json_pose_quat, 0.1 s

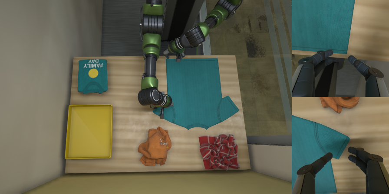R 693 -139 93, 0 0 -100, 8 -100 0, 38, tips 0 -28 145, 12 27 147, -12 27 147. L 395 -83 91, -1 0 -100, 8 -100 0, 38, tips 0 28 146, 12 -27 147, -12 -27 147. Base. Camera 879 -219 1093, -22 0 -97, -7 100 1
{"right": {"position": [0.693, -0.139, 0.093], "rotation": [0.001, 0.999, 0.042, -0.001], "gripper": 0.038, "thumb": [0.000, -0.028, 0.145], "index": [0.012, 0.027, 0.147], "middle": [-0.012, 0.027, 0.147]}, "left": {"position": [0.395, -0.083, 0.091], "rotation": [0.001, -0.999, -0.042, 0.003], "gripper": 0.038, "thumb": [0.000, 0.028, 0.146], "index": [0.012, -0.027, 0.147], "middle": [-0.012, -0.027, 0.147]}, "base": [0.000, 0.000, 0.000]}

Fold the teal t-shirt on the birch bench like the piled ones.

{"right": {"position": [0.702, -0.136, 0.092], "rotation": [0.001, 0.999, 0.042, 0.001], "index": [0.012, 0.028, 0.147], "middle": [-0.012, 0.028, 0.147]}}
